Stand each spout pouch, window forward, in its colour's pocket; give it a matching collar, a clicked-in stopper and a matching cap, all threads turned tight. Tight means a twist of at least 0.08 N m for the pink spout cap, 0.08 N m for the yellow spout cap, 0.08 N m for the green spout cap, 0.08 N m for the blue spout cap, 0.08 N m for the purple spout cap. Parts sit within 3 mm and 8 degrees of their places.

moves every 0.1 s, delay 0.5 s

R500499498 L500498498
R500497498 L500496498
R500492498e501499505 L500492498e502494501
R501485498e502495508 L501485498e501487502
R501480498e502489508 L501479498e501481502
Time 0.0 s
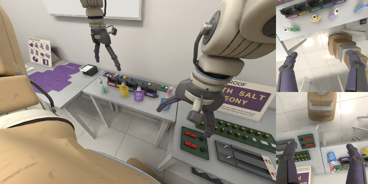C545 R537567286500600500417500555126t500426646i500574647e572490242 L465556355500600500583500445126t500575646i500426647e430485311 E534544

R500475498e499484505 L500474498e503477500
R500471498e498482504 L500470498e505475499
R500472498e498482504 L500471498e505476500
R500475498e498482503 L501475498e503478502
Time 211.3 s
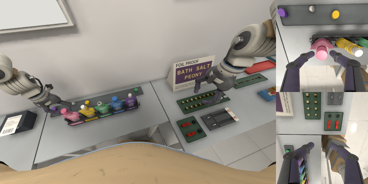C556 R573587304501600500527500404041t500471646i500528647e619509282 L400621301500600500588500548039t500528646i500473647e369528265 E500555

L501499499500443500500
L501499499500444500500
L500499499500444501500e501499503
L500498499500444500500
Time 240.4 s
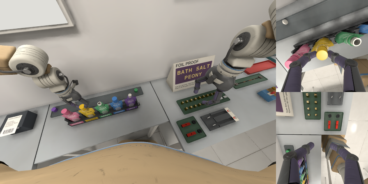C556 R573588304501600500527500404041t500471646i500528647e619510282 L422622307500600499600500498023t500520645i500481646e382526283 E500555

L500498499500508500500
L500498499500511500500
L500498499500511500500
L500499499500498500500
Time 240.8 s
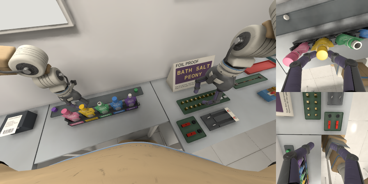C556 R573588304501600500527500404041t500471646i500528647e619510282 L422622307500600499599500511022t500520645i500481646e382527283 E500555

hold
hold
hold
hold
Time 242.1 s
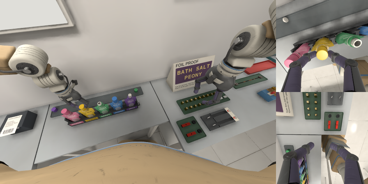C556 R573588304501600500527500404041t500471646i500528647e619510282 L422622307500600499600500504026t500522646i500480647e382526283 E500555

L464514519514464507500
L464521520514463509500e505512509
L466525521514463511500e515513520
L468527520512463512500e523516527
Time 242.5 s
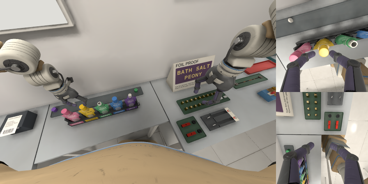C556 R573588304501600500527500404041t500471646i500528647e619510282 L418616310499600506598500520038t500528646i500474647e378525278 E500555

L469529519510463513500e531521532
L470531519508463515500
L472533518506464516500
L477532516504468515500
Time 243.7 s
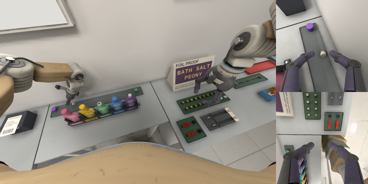C556 R573588304501600500527500404041t500471646i500528647e619510282 L381646331439579497497501600038t500528646i500473647e409553299 E500555

L499509499t500491498i500514496
L500513498501499499500t500497500i500505499
L500513498501499499500t500489497i500516495
L500513498t500499500i500501500
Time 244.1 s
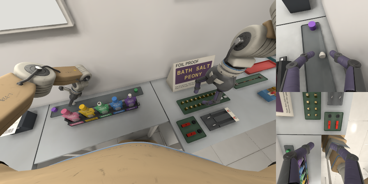C556 R573588304501600500527500404041t500471646i500528647e619510282 L381649331436576492488501599038t500528646i500473647e417559300 E500555

L500510499t500502501i500495502
L500506498i500490504
L500504497
hold
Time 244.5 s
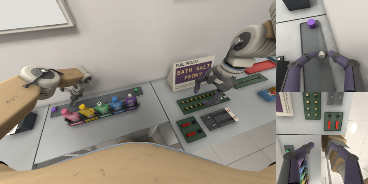C556 R573588304501600500527500404041t500471646i500528647e619510282 L380652332436577492487500599025t500523645i500481644e419562299 E500555

hold
hold
hold
hold
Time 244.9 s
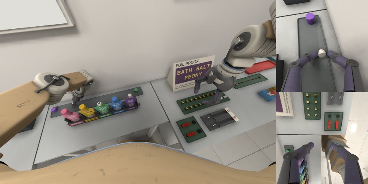C556 R573588304501600500527500404041t500471646i500528647e619510282 L380658332437577491486500599029t500524646i500478646e424569298 E500555

L499498496i500499500
hold
hold
hold
Lt500499500i500502500
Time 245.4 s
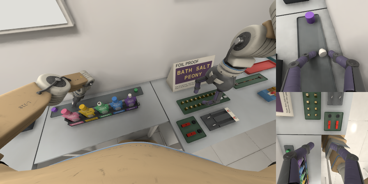C556 R573588304501600500527500404041t500471646i500528647e619510282 L380658332437577491486500599030t500524646i500477647e424569298 E500555

Lt500498500i500504499
hold
Lt500498499i500504499
Lt500498500
Li500502500
Lt500498500
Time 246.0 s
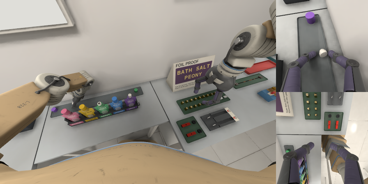C556 R573588304501600500527500404041t500471646i500528647e619510282 L380658331437577491486500599030t500524646i500477646e423569298 E500555

Li500502500
Lt500498500
Lt500498500i500502500
Lt500499500i500497501
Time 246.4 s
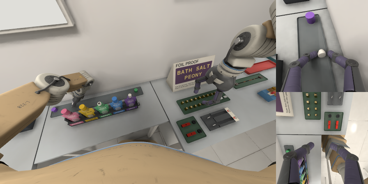C556 R573588304501600500527500404041t500471646i500528647e619510282 L380658331437577491486500599024t500522645i500481646e423569298 E500555

Li500497501
hold
hold
Li500504500
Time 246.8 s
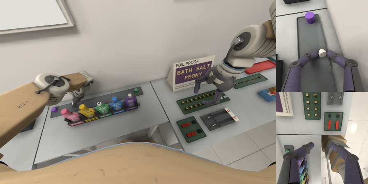C556 R573588304501600500527500404041t500471646i500528647e619510282 L380658331437577491486500599021t500521646i500483646e423569298 E500555

hold
Li500505500
Li500505500
Li500501500
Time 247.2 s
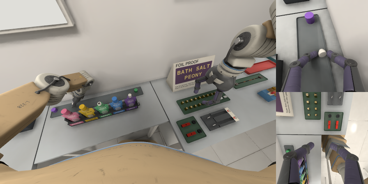C556 R573588304501600500527500404041t500471646i500528647e619510282 L380658331437577491486500599023t500520646i500481646e423569298 E500555

Lt500497499i500503498
L500497497
L500494497i500504498
L499491497501499498500i500504499
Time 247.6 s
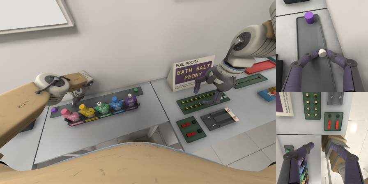C556 R573588304501600500527500404041t500471646i500528647e619510282 L380658331437577491486500599020t500520646i500483647e423569298 E500555

L498488497501499493500
L498487495502498485500e452472497
L498488494504497477500
L498490493506496469500
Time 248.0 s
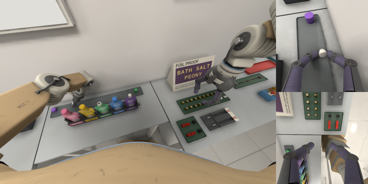C556 R573588304501600500527500404041t500471646i500528647e619510282 L380658331437577491486500599019t500520646i500484646e423568298 E500555

L498493491506496465500
L498496491507496463500
L499498491508495462500
L499501492508496464500
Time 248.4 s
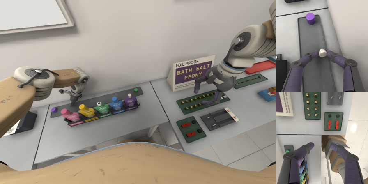C556 R572588304500600500527500404041t500471646i500528647e619510282 L380655330444583492485500599018t500520645i500485646e411560298 E500555

L498503493509496466500
L498505494508497472500
L499506494506497479500
L500505496504498487500
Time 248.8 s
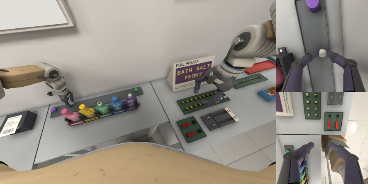C556 R573588304501600500527500404041t500471646i500528647e620510282 L381653328493600499478499598018t500520645i500485646e382551282 E500555

hold
L501499498
hold
hold
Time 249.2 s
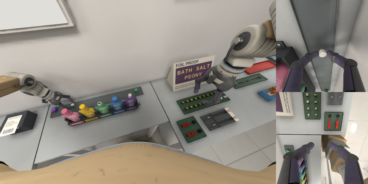C556 R573588304501600500527500404041t500471646i500528647e620510282 L382654326532594509473500596018t500520645i500485646e378555276 E500555

L501501498
L501503498
L501503499
L501501499
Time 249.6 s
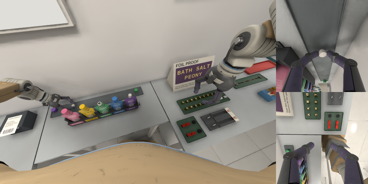C556 R573588304501600500527500404041t500471646i500528647e620510282 L382656326542590513472499596018t500520645i500485646e379559276 E500555

hold
hold
hold
hold
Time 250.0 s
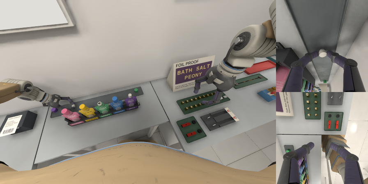C556 R573588304501600500527500404041t500471646i500528647e620510282 L382657325542590513472499596018t500520645i500485646e379560276 E500555

hold
L503498500
hold
hold
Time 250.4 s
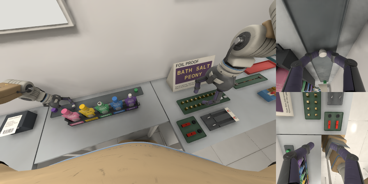C556 R573588304501600500527500404041t500471646i500528647e619510282 L382658325542590513472499596018t500520645i500485646e380560276 E500555

hold
Lt500498500i500502500
Lt500499500i500501500
Lt500502500i500498500
L501497498t500505500i500496500
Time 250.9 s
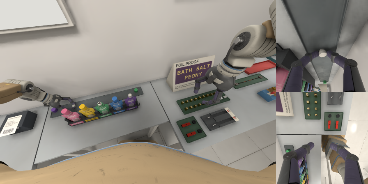C556 R573588304501600500527500404041t500471646i500528647e619510282 L382658326542590513472499596018t500520645i500485646e380560276 E500555

L502493499500500501500t500505500
L502488499499500504500t500503500i500494500
L503484499497500510500t500500501
L504482499495500517500t500499500
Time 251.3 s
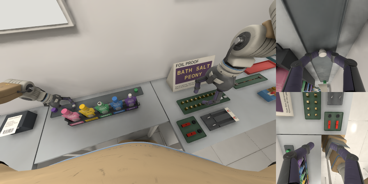C556 R573588304501600500527500404041t500471646i500528647e620510282 L382658326542590513472499596019t500519646i500484647e380560276 E500555

L505483500494500522500
L505486500493500524500i500499500
L504490500494501521500t500501500
L503493500496501515500
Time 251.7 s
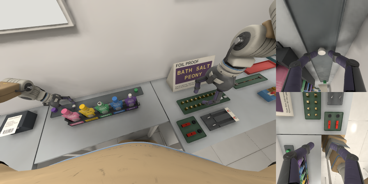C556 R573588304501600500527500404041t500471646i500528647e620510282 L382656326540591513472499596027t500524646i500480647e378558275 E500555

L502496500498500508500
hold
hold
hold
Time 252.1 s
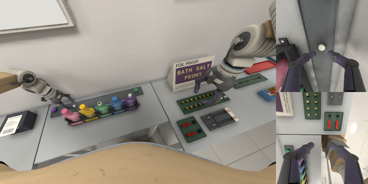C556 R573588304501600500527500404041t500471646i500528647e620510282 L383650326514599505472499596029t500523646i500477647e376551276 E500555

L500504498499500500500
L499509497
L499514498499500500500
L500515498499500500500
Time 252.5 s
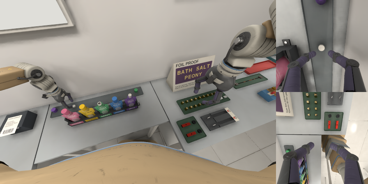C556 R573588304501600500527500404041t500471646i500528647e619510282 L383649326500600501472499596031t500524646i500477647e379550279 E500555

L501514498
L501510498
L501505499
L500502499
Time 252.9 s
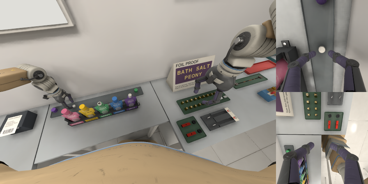C556 R573588304501600500527500404041t500471646i500528647e619510282 L382652326500600500472500596031t500524646i500477647e380551280 E500555

hold
hold
hold
Lt500496500i500505500
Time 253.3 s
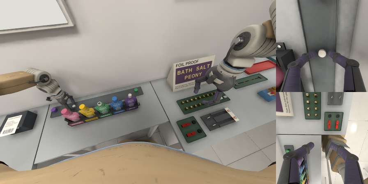C556 R573588304501600500527500404041t500471646i500528647e619510282 L383657326500600499472501596031t500524646i500477647e382555282 E500555

hold
Lt500496500i500505500
Lt500496500i500505500
Lt500496500i500505500
Lt500496500i500505500
Lt500499500i500502499
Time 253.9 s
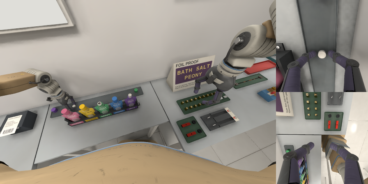C556 R573588304501600500527500404041t500471646i500528647e619510282 L382658326500600499472501596030t500524646i500477647e383555282 E500555

Lt500498499i500504498
L501493498
L502484498t500496499i500505499
L506472498
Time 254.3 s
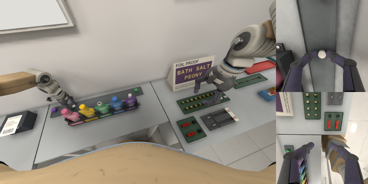C556 R573588304501600500527500404041t500471646i500528647e619510282 L382658326500600499472501596018t500518646i500483647e383555282 E500555

L514460499
L527452498
L539450497e499475504
L547453497e506472510
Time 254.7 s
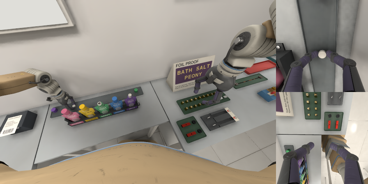C556 R573588304501600500527500404041t500471646i500528647e619510282 L382657326500600499472501596017t500518646i500484646e382555282 E500555

L553456496e512469516
Re499501501 L558459495e520464520
L559464493e524466521
L561468491e530467522
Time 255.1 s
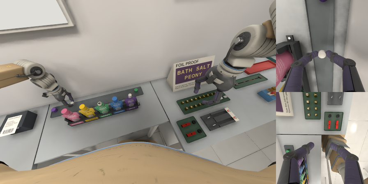C556 R573588304501600500527500404041t500471646i500528647e620510282 L388643326500600500472500596017t500517646i500484647e378547279 E500555

L563472489e535474523
L561478487e537481522
L557486486e536485519
L545495483e532490515
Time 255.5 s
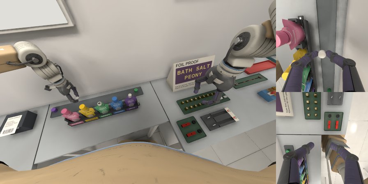C556 R573588304501600500527500404041t500471646i500528647e619510282 L408625325500600500472500596017t500517646i500484647e382534284 E500555

L530503483e521497510
L516506486
L506504492
hold
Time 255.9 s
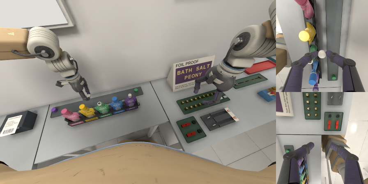C556 R573588304501600500527500404041t500471646i500528647e619510282 L433614321499600500472500596017t500517646i500484647e394523292 E500555

L500499499
hold
L498500499
L494503497
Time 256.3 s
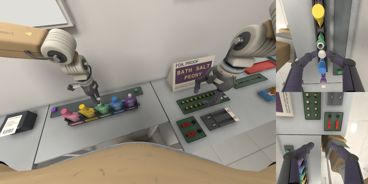C556 R572588304501600500527500404041t500471646i500528647e619510282 L446615315499600500472500596017t500517646i500484647e403521297 E500555

L492505496
L493507497
L496508498
L498509498
L499509499
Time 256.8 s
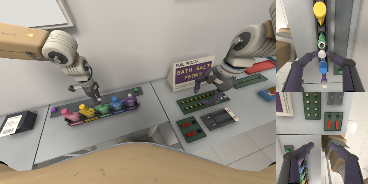C556 R573588304501600500527500404041t500471646i500528647e619510282 L447615315500600499472501596017t500517646i500484647e403521297 E500555

L499509499
L500507499
L500503499
hold
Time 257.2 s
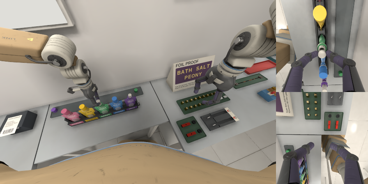C556 R573588304501600500527500404041t500471646i500528647e619510282 L445618314500600499472501596017t500517646i500484647e401523296 E500555

hold
Lt500499499i500503499
L500499499t500499500i500501500
Lt500502500i500498500
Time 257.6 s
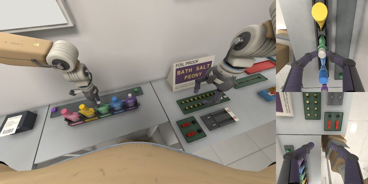C556 R573588304501600500527500404041t500471646i500528647e619510282 L444622314500600499472501596017t500517646i500484647e401526297 E500555

L500497499t500504500i500495500
L500493499i500496500
L499489499t500502500i500497500
L499489499
L500491499
L500494499
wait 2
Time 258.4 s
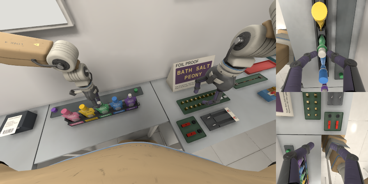C556 R573588304501600500527500404041t500471646i500528647e619510282 L445622314500600499472501596024t500521646i500480647e401526297 E500555

hold
hold
hold
L499500499
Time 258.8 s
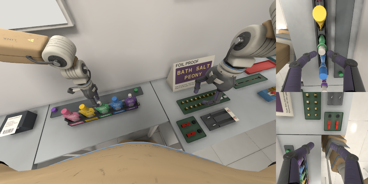C556 R573588304501600500527500404041t500471646i500528647e619510282 L444618314500600499472501596025t500521646i500479647e401524296 E500555

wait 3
L500498498501500499500t500495500i500506500
hold
L500498498501500500500t500495500i500506500
Lt500495500i500506499
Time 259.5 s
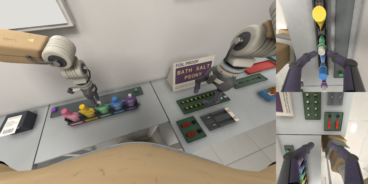C556 R573588304501600500527500404041t500471646i500528647e619510282 L444619314500600499472501596025t500521646i500479647e401524296 E500555

Lt500495500i500506499
L500500499t500495500i500506500
Lt500495500i500505500
L499502499t500495500i500505500
L499504499t500495500i500505500
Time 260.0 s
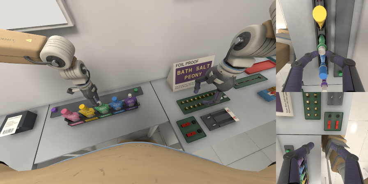C556 R573588304501600500527500404041t500471646i500528647e619510282 L444618314501600500472500596016t500517646i500484647e400524296 E500555

L499507498t500499499i500502499
L499510498t500483491i500525486
L499513498t500469479i500543467
L499512498t500461469i500549451
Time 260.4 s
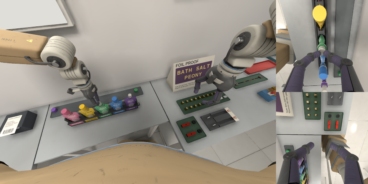C556 R573588304501600500527500404041t500471646i500528647e619510282 L444619314500600500472500596004t500511646i500490647e400524296 E500555

L499510497i500547454
L499508496
L499505496t500505503i500499504
L499502497
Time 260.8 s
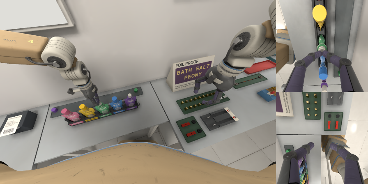C556 R572588305500600500527500404041t500471646i500528647e619510283 L444619315500600501472499596000t500507645i500495645e400525297 E500555

L499501497t500505502
L499502497t500488494i500512494
L499502497t500470482i500532476
Lt500458469i500545454
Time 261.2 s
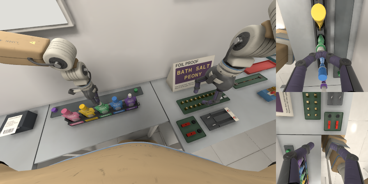C556 R572588305501600500527500404041t500471646i500528647e619510283 L444620315500600501472499596000t500506644i500497643e400525297 E500555

Lt500460469i500545453
L499499498i500544454
L496490501500496500500t500473481i500533472
L490481504500490500500t500498496i500503495
